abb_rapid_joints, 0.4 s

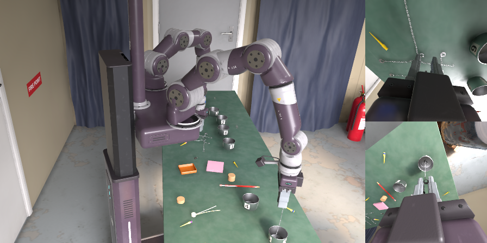R joints 55 42 14 102 1 22 -23, 285 -511 173, 0 0 -100, -54 -84 0, 14. L joints 23 57 27 101 0 -5 21, 342 309 32, 0 0 -100, 70 -71 0, 29. Torso joints 836. Base. Camera -340 -1193 882, 33 83 -44, 93 -36 2
T_ROB_R: MoveAbsJ [55.3,42.4,13.9,101.8,0.7,22.0,-23.0], vmax, fine, tool0;
T_ROB_R: g_MoveTo 14.3;
T_ROB_L: MoveAbsJ [23.2,56.8,26.9,101.2,0.5,-4.7,20.8], vmax, fine, tool0;
T_ROB_L: g_MoveTo 29.4;
Set_torso [835.7];
Set_base [0.0,0.0,0.0];

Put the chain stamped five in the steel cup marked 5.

T_ROB_R: MoveAbsJ [54.9,56.2,17.0,92.4,0.3,13.8,-22.3], vmax, fine, tool0;
T_ROB_R: g_MoveTo 13.2;
Set_base [0.1,0.1,0.0];
